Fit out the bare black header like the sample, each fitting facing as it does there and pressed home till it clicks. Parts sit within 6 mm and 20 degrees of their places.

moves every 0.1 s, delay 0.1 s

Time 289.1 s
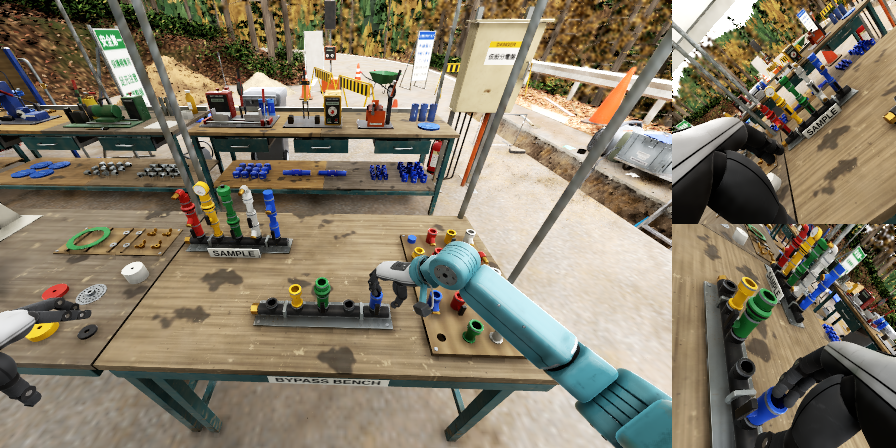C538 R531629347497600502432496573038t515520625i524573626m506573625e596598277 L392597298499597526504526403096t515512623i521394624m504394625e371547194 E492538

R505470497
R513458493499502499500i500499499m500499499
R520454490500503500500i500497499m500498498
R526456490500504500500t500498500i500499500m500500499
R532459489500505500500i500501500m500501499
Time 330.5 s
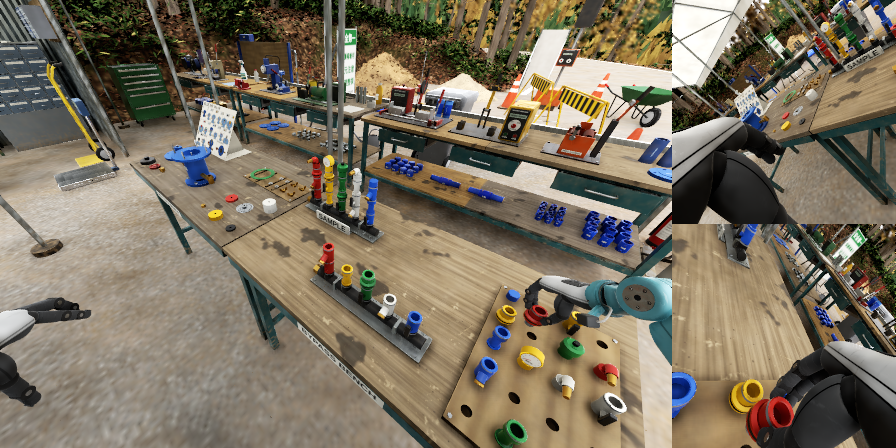C538 R617629338499600500494500600026t516525624i524566625m507566626e617592243 L392597298499597526504526403096t515512623i521394624m504394625e371547194 E492538

R452480518500500500500t501513497m499492498
R451482518i499494499
R451484517t501513497m500492497
R450485517
R450487518
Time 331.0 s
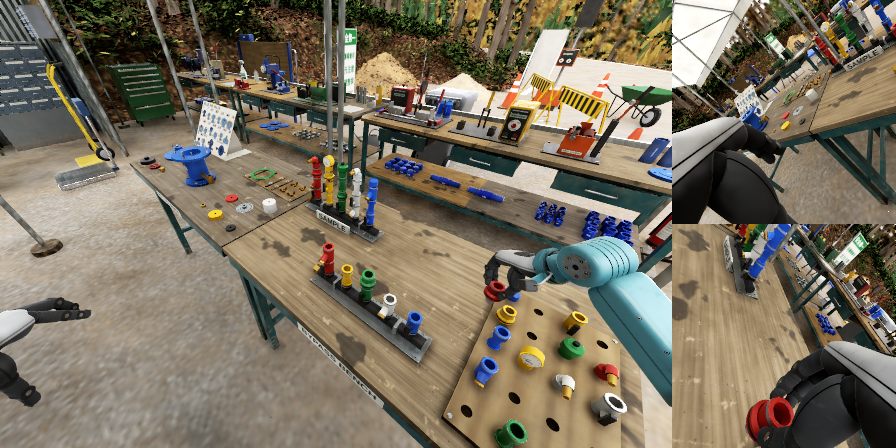C538 R592618347500600500494500600025t516525624i524566626m506566626e613593257 L392597298499597526504526403096t515512623i521394624m504394625e371547193 E492538

R450488518
R449489518
R449489518
R449489518
R449490518
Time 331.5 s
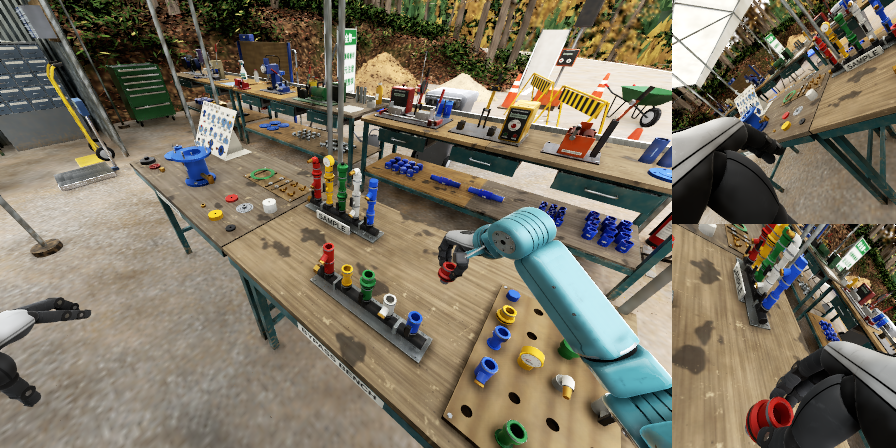C538 R566612356500600500494500600025t516525624i524566626m506566626e600595275 L392597298499597526504526403096t515512623i521394624m504394625e371547193 E492538

R450491518
R450491518
R449492518
R449492518
R449492518
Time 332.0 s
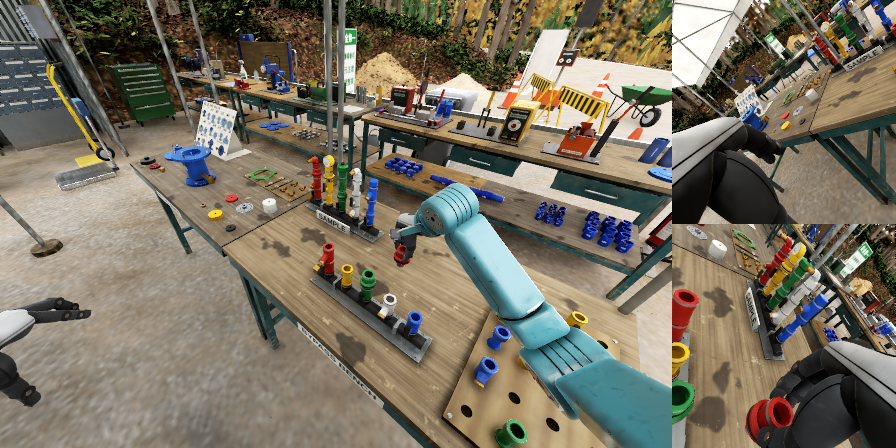C538 R539607366500600499494501600025t516525624i524566626m506566626e580594292 L392597298499597526504526403096t515512623i521394624m504394625e371547193 E492538

R449492518
R449493518e462481519
R449493518e465476519
R449494518e463475516
R453495517
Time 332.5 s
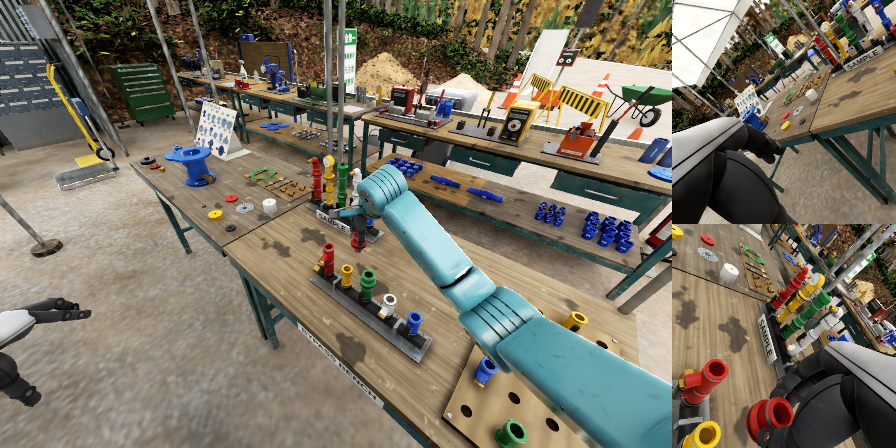C538 R512603375500600499494501600025t516525624i524566626m506566626e560585303 L392598298499597526504526403096t515512623i521394624m504394625e371547194 E492538

R460495514
R473497509
R488499504
R498500501
hold
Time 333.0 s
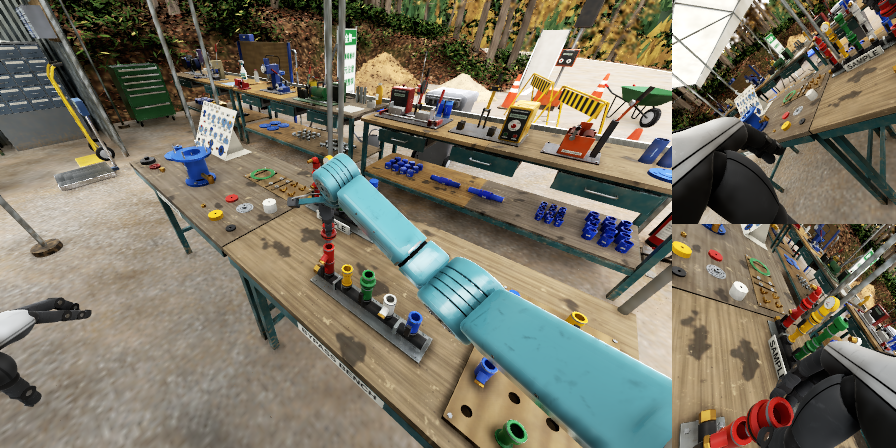C538 R495601381500600500494500600025t516525624i524566626m506566626e545575307 L392598298499597526504526403096t515512623i521394624m504394625e371547194 E492538

hold
R500506501501500500500
R500512502502500500500t500513497
R500514501
R500512500
